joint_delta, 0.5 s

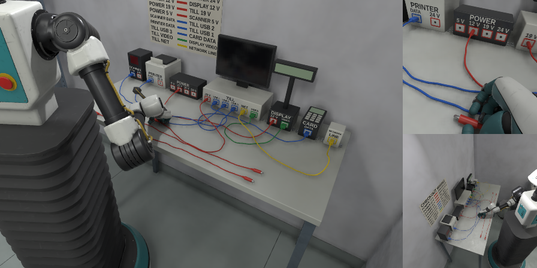R joints -33 27 120 5 -41 66, 327 -307 -1, 27 39 -88, 82 -57 1, 6, tips 17 32 107, 18 62 108, 7 43 74, -10 40 66, -21 39 60. Torso joints 433. Base. Camera -716 -527 695, 81 0 -59, 3 -100 3

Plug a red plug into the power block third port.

R500497497502499497496t500504500i500500500m500500500r500500500l500500500 B500500500
